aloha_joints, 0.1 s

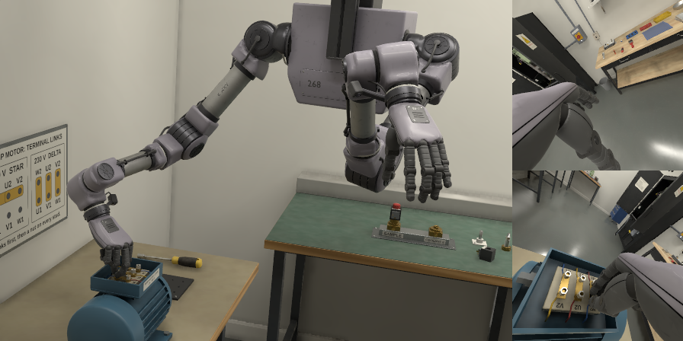R joints 10 33 72 70 -84 -91, 413 -420 215, 0 0 -100, 21 98 0, 3, tips 15 37 125, 21 54 125, 5 57 126, -11 40 66, -27 38 59. L joints 42 -13 102 -36 -110 20, 565 263 599, 0 0 -100, -80 -61 0, 96, tips 15 12 123, 26 -105 124, 5 -106 125, -16 -106 122, -40 -102 103. Torso joints 719. Base. Camera 1638 436 883, -89 -37 -26, -40 91 7
[0.728, -0.223, 1.779, -0.634, -1.915, 0.352, 1.00, 0.015, 0.012, 0.123, 0.026, -0.105, 0.124, 0.005, -0.106, 0.125, -0.016, -0.106, 0.122, -0.040, -0.102, 0.103, 0.173, 0.572, 1.257, 1.213, -1.472, -1.589, 0.03, 0.015, 0.037, 0.125, 0.021, 0.054, 0.125, 0.005, 0.057, 0.126, -0.011, 0.040, 0.066, -0.027, 0.038, 0.059, 0.719, 0.000, 0.000, 0.000]

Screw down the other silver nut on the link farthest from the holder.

[0.727, -0.223, 1.780, -0.634, -1.915, 0.352, 1.00, 0.015, 0.012, 0.123, 0.026, -0.105, 0.124, 0.005, -0.106, 0.125, -0.016, -0.106, 0.122, -0.040, -0.102, 0.103, 0.124, 0.591, 1.309, 1.234, -1.394, -1.487, 0.00, 0.016, 0.053, 0.119, 0.021, 0.049, 0.123, 0.005, 0.049, 0.122, -0.011, 0.040, 0.063, -0.027, 0.038, 0.056, 0.719, 0.000, 0.000, 0.000]
